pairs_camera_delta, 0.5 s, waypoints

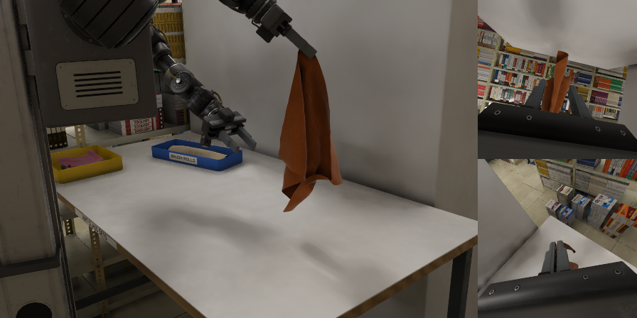R 149 -227 992, 76 64 15, -6 29 -95, 2. L 12 -35 1214, 55 60 -58, 80 -20 56, 44. Base. Camera 514, -4 -96 -29

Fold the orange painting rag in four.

R: position x=+0 y=+0 z=+0 rotation rx=+0.0 ry=+0.1 rz=+0.0 grip=-2 | L: position x=+13 y=+0 z=-30 rotation rx=+0.2 ry=+0.1 rz=-0.1 grip=-3 | base forward=+0 left=+0 turn_left=+0.0
